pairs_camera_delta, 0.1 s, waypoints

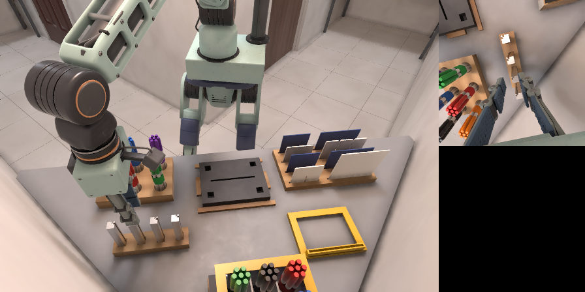R -176 126 513, 1 68 74, 15 73 -67, 28. Base. Camera 625, 0 -68 -73

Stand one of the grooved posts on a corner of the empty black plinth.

position x=-10 y=+17 z=+6 rotation rx=-0.4 ry=+0.9 rz=+1.8 | base forward=-1 left=+0 turn_left=+0.0
